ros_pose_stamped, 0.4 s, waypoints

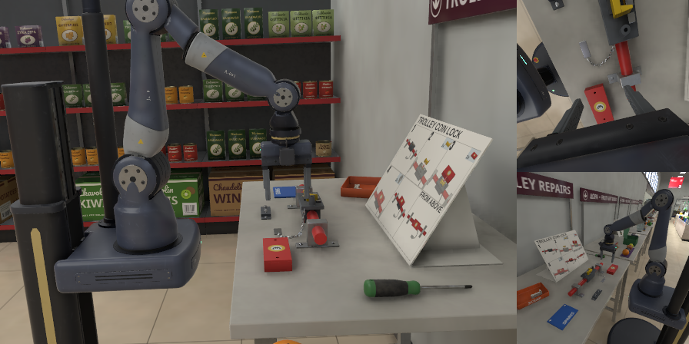R 397 -39 128, 1 1 -100, 100 -1 1, 78. Base. Camera 317 -1100 432, 1 97 -23, 100 -2 -4
pose: {position: {x: 0.3971, y: -0.0394, z: 0.1278}, orientation: {x: 0.711, y: 0.703, z: 0.007, w: 0.000}}
gripper: {position: 0.0781}
base: {forward: 0.0000, left: 0.0000, turn_left: 0.000}

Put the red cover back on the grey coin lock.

pose: {position: {x: 0.3663, y: -0.1115, z: 0.0977}, orientation: {x: 0.711, y: 0.703, z: 0.003, w: 0.002}}
base: {forward: -0.0001, left: 0.0002, turn_left: 0.000}
